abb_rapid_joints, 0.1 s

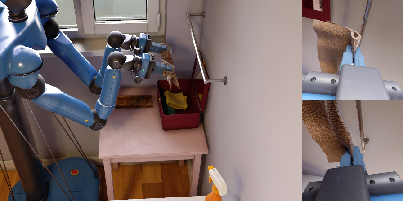R joints -19 35 130 -18 -91 -85, 630 -96 503, 96 1 -27, 27 1 96, 8. L joints -26 36 128 -24 -91 97, 623 58 506, 96 0 -27, 27 0 96, 7. Torso joints 607. Base. Camera 495 -1392 1468, 4 75 -66, 100 -5 0
T_ROB_R: MoveAbsJ [-19.5,35.1,130.1,-18.4,-91.4,-85.4], vmax, fine, tool0;
T_ROB_R: g_MoveTo 8.4;
T_ROB_L: MoveAbsJ [-25.5,36.1,128.3,-24.5,-91.3,96.7], vmax, fine, tool0;
T_ROB_L: g_MoveTo 7.5;
Set_torso [607.3];
Set_base [0.0,0.0,0.0];

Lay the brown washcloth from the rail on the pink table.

T_ROB_R: MoveAbsJ [-21.5,31.7,132.0,-20.0,-93.8,-84.2], vmax, fine, tool0;
T_ROB_R: g_MoveTo 5.8;
T_ROB_L: MoveAbsJ [-25.2,32.0,131.5,-23.7,-93.6,97.0], vmax, fine, tool0;
T_ROB_L: g_MoveTo 5.0;
Set_base [-0.1,0.0,0.0];
